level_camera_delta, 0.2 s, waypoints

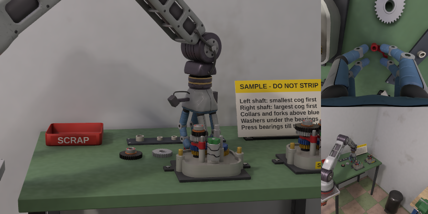R 99 385 1321, -1 100 1, -53 -1 85, 25, tips 19 -20 147, 18 20 146, -18 20 147, -18 -21 147. Camera 406, 0 21 98, 100 0 0

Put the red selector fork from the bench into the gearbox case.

R500504500500500500501t500500500i500501501m500500500r500500500
